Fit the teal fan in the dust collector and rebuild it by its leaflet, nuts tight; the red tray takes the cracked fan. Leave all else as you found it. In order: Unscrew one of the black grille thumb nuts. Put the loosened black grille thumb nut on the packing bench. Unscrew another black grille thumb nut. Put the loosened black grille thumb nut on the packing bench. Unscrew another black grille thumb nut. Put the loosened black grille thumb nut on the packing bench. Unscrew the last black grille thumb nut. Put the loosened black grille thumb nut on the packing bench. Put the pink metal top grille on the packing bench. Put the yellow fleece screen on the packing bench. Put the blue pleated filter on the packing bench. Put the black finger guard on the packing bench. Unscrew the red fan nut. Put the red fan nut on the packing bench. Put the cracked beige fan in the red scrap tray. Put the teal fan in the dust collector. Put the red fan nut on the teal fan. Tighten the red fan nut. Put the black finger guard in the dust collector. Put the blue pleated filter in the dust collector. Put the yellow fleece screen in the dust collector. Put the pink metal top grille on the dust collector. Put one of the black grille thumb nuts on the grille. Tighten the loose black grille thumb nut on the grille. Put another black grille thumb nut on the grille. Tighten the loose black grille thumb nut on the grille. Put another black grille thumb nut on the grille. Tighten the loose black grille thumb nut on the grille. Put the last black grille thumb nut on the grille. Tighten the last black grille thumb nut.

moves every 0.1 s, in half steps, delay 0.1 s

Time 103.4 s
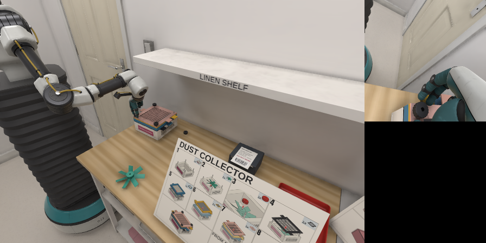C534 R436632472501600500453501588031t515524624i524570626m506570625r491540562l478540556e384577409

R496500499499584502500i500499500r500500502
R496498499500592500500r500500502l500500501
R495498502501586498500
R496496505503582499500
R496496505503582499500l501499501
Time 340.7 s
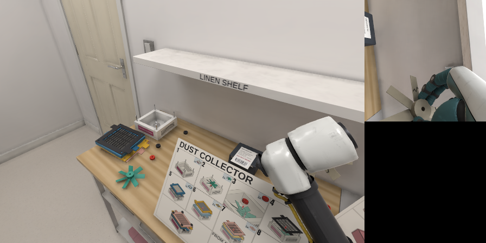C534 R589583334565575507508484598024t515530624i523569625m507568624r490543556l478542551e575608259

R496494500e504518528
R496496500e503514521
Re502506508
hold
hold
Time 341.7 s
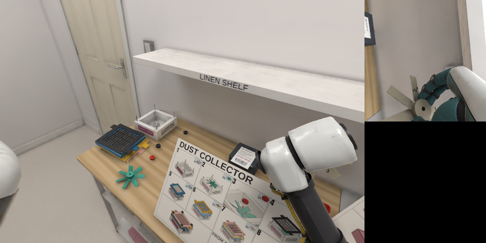C534 R589583334565575507508484598023t515530623i523569625m506569625r490543556l478542551e575612266

R468488513491480517500
R471494521488474523500
R483506528486470524500
R504522528487468526500
R520536528486468528500
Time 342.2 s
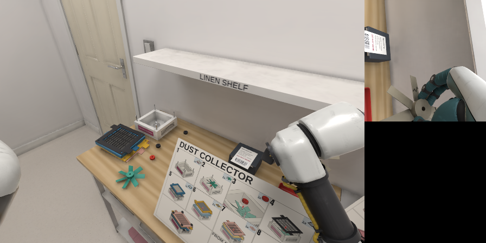C534 R584583337555583509496492600023t515530623i524569625m505569625r490543556l478542551e579606265

R533550525486470528500
R539564529488470527500
R542572522490472524500
R543576515491474521500
R540578505490476519500
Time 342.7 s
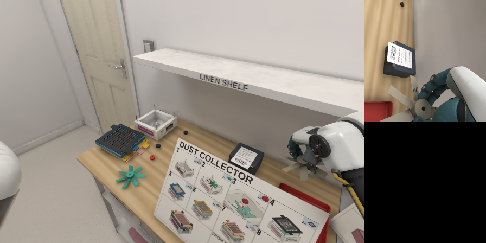C534 R591598345529595509467500595023t515530623i524569625m505569625r490543556l478542551e585595251

R535582501492478518500
R530584497493482516500
R526584492492482514500
R521584488492482514500
R517584486493484513500
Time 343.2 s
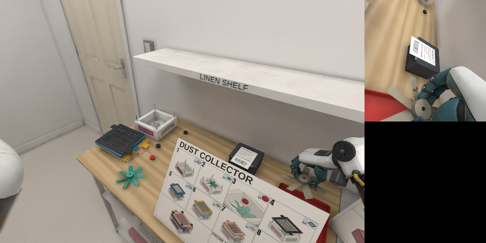C534 R600620345512599505450501587023t515530623i524569625m505569625r490543556l478542551e583601253

R514580480492486511500
R510574481494488510500
R506560483495490507500
R501542486497492506500
R500520491
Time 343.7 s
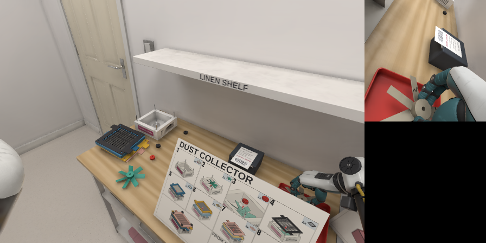C534 R603640341502600501440500580023t515530623i524569625m505569625r490543556l478542551e580608255

hold
hold
hold
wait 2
R498496497
hold
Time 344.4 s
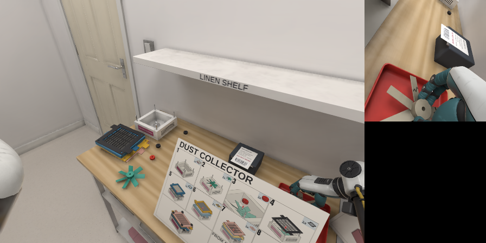C534 R604644340500600500438500579023t515530623i524569625m505569625r490543556l478542551e580608256

hold
hold
R506510499
R511526499
R509534500
R502534499
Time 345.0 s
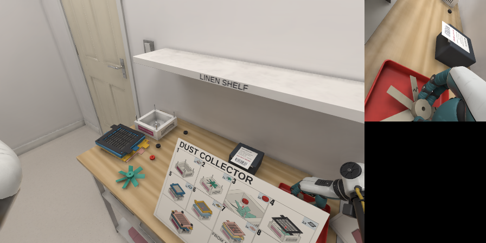C534 R605647340500600500438500579023t515530623i524569625m505569625r490543556l478542551e579610257

R497528499
R496522497
R498510497
Rt501513496i499493498m501493498
Rt500504499i500498500m500498500
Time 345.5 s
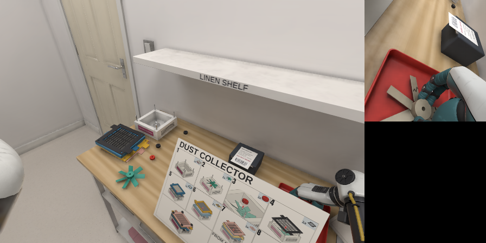C534 R606655340499600500438500579023t515530623i524569625m505569625r490543556l478542551e577613258

Rt500499500i500501500m500501500
Rt500498500i500502500m499502500
Ri500502500
hold
Rt500497500i500503500m500503500
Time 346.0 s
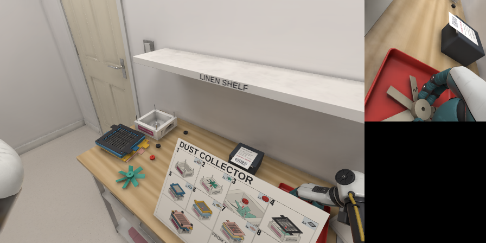C534 R606655340500600500438500579028t515528624i524571625m505571625r490543556l478542551e578613258

Ri500501500m500502500
Rt500495500r500499502l500499501
Rt500496501m501500500r500497503l500498503
Rt500493501i500503500m501503500r500499503l501498506
Rr500499506l500499504
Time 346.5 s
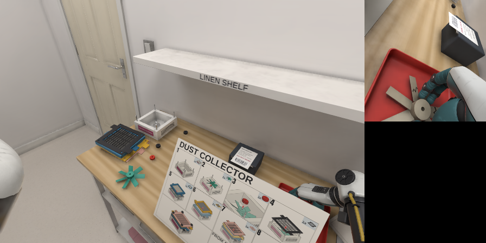C534 R606655340500600500438500579034t514523624i524573625m505573625r490542558l478541552e578613258

Rr500499505
Rr500500504l500500502
Rr500500502
Rt501499500r500500502
Rl500500501
hold
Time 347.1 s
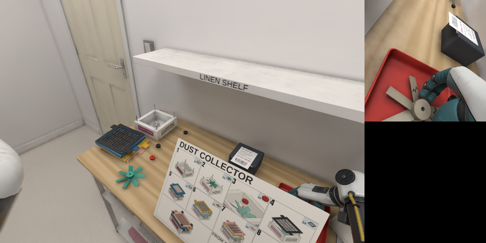C534 R606655340500600500438500579043t515518625i524576625m506576625r490540565l478540558e578613258

Rr500500501
Rl501500501
R496482497t500499500i500501500m500501500l501499501
R496456497
R496430497t500498500i500502500m500502500
R495418496499502498500t500499500
R492408491500504496500i500501500
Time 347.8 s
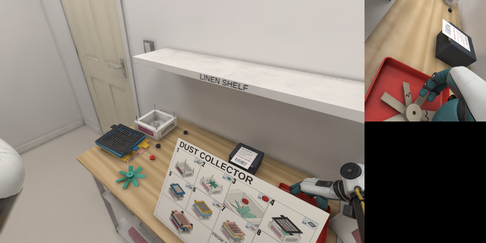C534 R606645340500600500438500579046t515516625i524577625m506577625r490540566l479539559e579610257

R484398484498508492500
R474398482497510490500
R463408487499512489500
R452422493498512488500
R444438495498514488500
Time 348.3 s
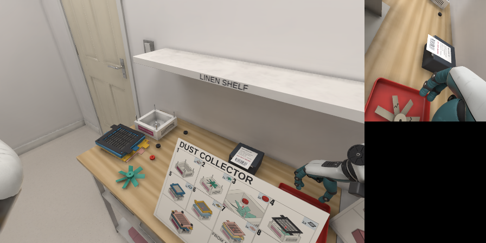C534 R600622337508600498445506584047t515516625i524578625m506578625r490540566l479539559e585596249

R433454499497514486500
R420468501496516484500
R417472499496520481500
R422472491494522478500
R443466484495522480500
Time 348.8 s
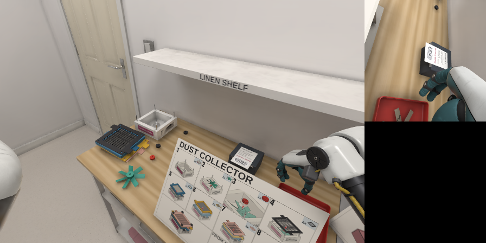C534 R583612336522597492460516590047t515516625i524578625m506578625r490540566l479539559e586592246

R472464479496518484500
R495470480497510490500
R500484488
hold
R497496499500500500500
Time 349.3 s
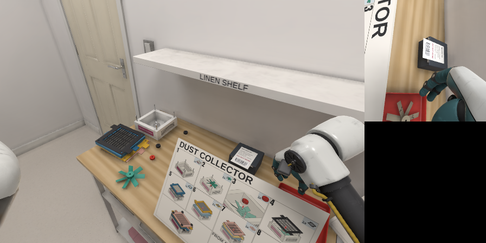C534 R578606332531594487472522593047t515516625i524578625m506578625r490540566l479539559e585598251

hold
R497496499
hold
hold
R497486499e499498503
R497472499e493494508
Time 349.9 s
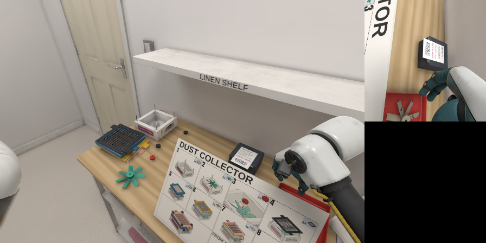C534 R578606332531594487472522593047t515516625i524578625m506578625r490540566l479539559e585597250

R497456499502500499500e487488514
R497444499e484484520
R496442497e481486527
R497448499e482482524
R498454501e484478516
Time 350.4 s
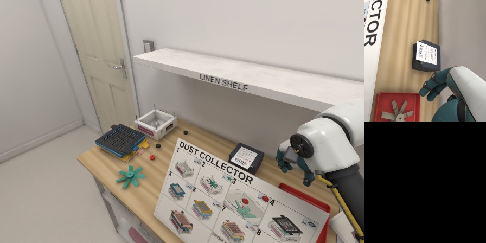C534 R578596332531594488472521594047t515516625i524578625m506578625r490540566l479539559e581595255

R498458501e485474511
R497454499e487468510
R496452500e487468510
R496454500e490466506
R497456499e490464506
